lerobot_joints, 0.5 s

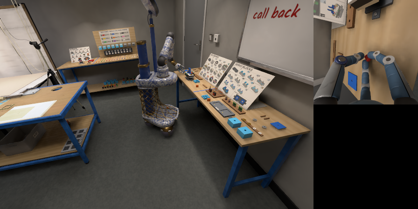R joints -69 40 14 126 -82 57 -17, 295 328 754, 73 -10 -68, -67 11 -74, 12, tips 0 -13 146, 13 6 148, -13 6 147. Torso joints 429. Base. Camera 366 -1544 1392, -23 82 -53, 97 21 -9
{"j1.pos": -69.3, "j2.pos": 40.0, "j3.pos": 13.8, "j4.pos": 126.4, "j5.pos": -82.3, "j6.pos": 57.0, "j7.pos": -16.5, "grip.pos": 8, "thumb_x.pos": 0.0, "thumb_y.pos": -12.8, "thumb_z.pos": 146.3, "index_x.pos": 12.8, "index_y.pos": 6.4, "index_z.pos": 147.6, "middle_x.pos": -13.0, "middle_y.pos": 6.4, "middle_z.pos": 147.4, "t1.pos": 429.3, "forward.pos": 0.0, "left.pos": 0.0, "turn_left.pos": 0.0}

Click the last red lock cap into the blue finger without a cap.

{"j1.pos": -47.1, "j2.pos": 31.1, "j3.pos": 22.3, "j4.pos": 124.9, "j5.pos": -62.1, "j6.pos": 36.7, "j7.pos": -50.5, "grip.pos": 0, "thumb_x.pos": 0.0, "thumb_y.pos": -12.8, "thumb_z.pos": 146.2, "index_x.pos": 2.3, "index_y.pos": 5.0, "index_z.pos": 143.1, "middle_x.pos": -2.4, "middle_y.pos": 5.4, "middle_z.pos": 142.9, "t1.pos": 429.2, "forward.pos": 0.1, "left.pos": 0.1, "turn_left.pos": 0.0}
